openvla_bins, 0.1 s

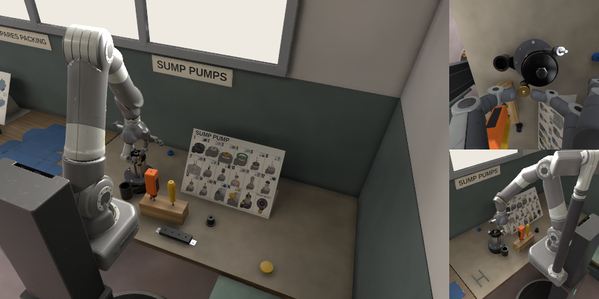R -366 36 1334, -4 80 59, 46 -51 73, 23, tips 0 -25 158, 30 122 159, 0 22 160, -30 122 159. Base. Camera 1029, 4 -81 -59

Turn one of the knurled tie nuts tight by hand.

128 128 127 128 122 124 39 128 128 128 128 128 128 128 128 128 128 128 128 128 128 128
